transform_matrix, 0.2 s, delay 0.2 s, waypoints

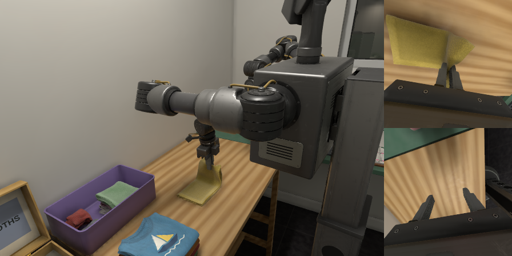R 380 -337 181, 4 0 -100, -100 -7 -4, 70. L 401 -3 94, 1 -14 -99, 7 -99 14, 8. Base. Camera -161 784 662, 59 -71 -37, -78 -63 -4
right matrix: 0.072 -0.997 0.036 0.380 -0.997 -0.072 0.004 -0.337 -0.002 -0.036 -0.999 0.181; gripper: 0.070
left matrix: 0.998 0.067 0.013 0.401 0.068 -0.988 -0.141 -0.003 0.004 0.141 -0.990 0.094; gripper: 0.008
base: 0.000 0.000 0.000

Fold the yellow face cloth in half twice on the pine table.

right matrix: 0.072 -0.997 0.036 0.380 -0.997 -0.072 0.004 -0.338 -0.001 -0.036 -0.999 0.181
left matrix: 0.998 0.066 0.018 0.400 0.068 -0.975 -0.209 0.020 0.004 0.210 -0.978 0.106; gripper: 0.007
